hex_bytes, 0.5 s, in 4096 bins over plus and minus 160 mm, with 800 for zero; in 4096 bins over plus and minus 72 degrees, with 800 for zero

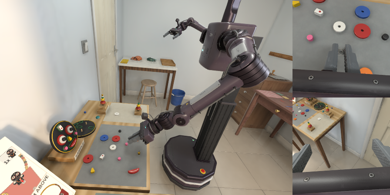R 224 78 1386, -68 47 -56, -64 -2 76, 110. L -33 513 489, -77 63 -3, -4 0 100, 11. Base. Camera 566, 4 47 88, 100 -9 0

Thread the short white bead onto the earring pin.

7FD8037FE8008008000008FDD266CA786803868FFF800800800
